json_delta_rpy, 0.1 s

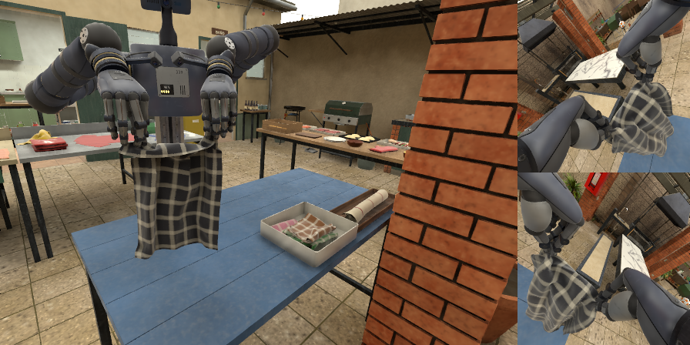R 714 -153 416, 13 3 -99, 95 28 14, 0, tips 16 39 125, 21 50 126, 9 52 127, -13 47 122, -28 49 109. L 704 -6 421, 12 -5 -99, -93 34 -13, 0, tips 13 -43 123, 21 -49 125, 3 -48 126, -12 -47 122, -28 -49 110. Base. Camera 1273 -158 529, -85 41 -32, 42 91 4

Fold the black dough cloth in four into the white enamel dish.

{"right": {"position": {"x": -0.4, "y": 0.6, "z": 0.9}}, "left": {"position": {"x": -1.4, "y": 1.6, "z": 0.1}}, "base": {"forward": -13.2, "left": -0.2, "turn_left": 2.1}}
